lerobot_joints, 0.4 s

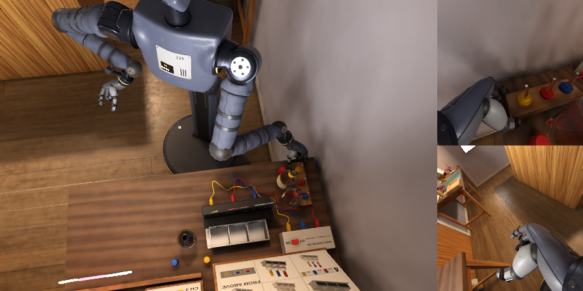R joints -15 67 -73 139 -37 -102 -145, 220 -333 164, 82 3 -57, -20 -92 -35, 53, tips 15 0 124, 15 93 125, 6 43 74, -10 40 66, -22 39 59. L joints 41 0 143 103 26 -56 -34, 123 566 26, 54 24 -81, 47 -88 5, 32, tips 14 -14 124, 14 -78 125, 6 -44 65, -9 -41 58, -21 -40 53. Torso joints 924. Base. Camera 639 341 1350, -33 -11 -94, -36 93 2
{"right_j1.pos": -15.3, "right_j2.pos": 67.0, "right_j3.pos": -72.6, "right_j4.pos": 138.6, "right_j5.pos": -36.8, "right_j6.pos": -102.2, "right_j7.pos": -144.9, "right_grip.pos": 55, "right_thumb_x.pos": 14.7, "right_thumb_y.pos": 0.1, "right_thumb_z.pos": 124.3, "right_index_x.pos": 15.0, "right_index_y.pos": 93.1, "right_index_z.pos": 125.3, "right_middle_x.pos": 6.5, "right_middle_y.pos": 43.2, "right_middle_z.pos": 74.3, "right_ring_x.pos": -10.1, "right_ring_y.pos": 40.2, "right_ring_z.pos": 66.2, "right_little_x.pos": -21.6, "right_little_y.pos": 39.0, "right_little_z.pos": 59.4, "left_j1.pos": 40.7, "left_j2.pos": -0.4, "left_j3.pos": 142.5, "left_j4.pos": 102.9, "left_j5.pos": 26.4, "left_j6.pos": -56.5, "left_j7.pos": -33.9, "left_grip.pos": 34, "left_thumb_x.pos": 14.3, "left_thumb_y.pos": -13.8, "left_thumb_z.pos": 124.4, "left_index_x.pos": 14.3, "left_index_y.pos": -78.4, "left_index_z.pos": 125.2, "left_middle_x.pos": 6.4, "left_middle_y.pos": -43.8, "left_middle_z.pos": 65.3, "left_ring_x.pos": -9.4, "left_ring_y.pos": -40.8, "left_ring_z.pos": 57.9, "left_little_x.pos": -21.3, "left_little_y.pos": -40.4, "left_little_z.pos": 52.8, "t1.pos": 923.5, "forward.pos": 0.0, "left.pos": 0.0, "turn_left.pos": 0.0}

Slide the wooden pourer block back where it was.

{"right_j1.pos": -15.3, "right_j2.pos": 67.0, "right_j3.pos": -72.5, "right_j4.pos": 138.5, "right_j5.pos": -36.8, "right_j6.pos": -102.1, "right_j7.pos": -144.9, "right_grip.pos": 55, "right_thumb_x.pos": 14.7, "right_thumb_y.pos": 0.2, "right_thumb_z.pos": 124.3, "right_index_x.pos": 15.1, "right_index_y.pos": 93.3, "right_index_z.pos": 125.3, "right_middle_x.pos": 6.4, "right_middle_y.pos": 43.1, "right_middle_z.pos": 74.4, "right_ring_x.pos": -10.1, "right_ring_y.pos": 40.2, "right_ring_z.pos": 66.4, "right_little_x.pos": -21.4, "right_little_y.pos": 39.1, "right_little_z.pos": 59.5, "left_j1.pos": 42.0, "left_j2.pos": 0.3, "left_j3.pos": 142.3, "left_j4.pos": 102.5, "left_j5.pos": 25.5, "left_j6.pos": -55.6, "left_j7.pos": -34.6, "left_grip.pos": 18, "left_thumb_x.pos": 16.9, "left_thumb_y.pos": -44.4, "left_thumb_z.pos": 117.5, "left_index_x.pos": 18.4, "left_index_y.pos": -47.4, "left_index_z.pos": 117.2, "left_middle_x.pos": 6.3, "left_middle_y.pos": -44.8, "left_middle_z.pos": 63.3, "left_ring_x.pos": -10.4, "left_ring_y.pos": -41.8, "left_ring_z.pos": 55.9, "left_little_x.pos": -21.2, "left_little_y.pos": -40.8, "left_little_z.pos": 51.4, "t1.pos": 923.7, "forward.pos": 0.0, "left.pos": 0.0, "turn_left.pos": 0.0}
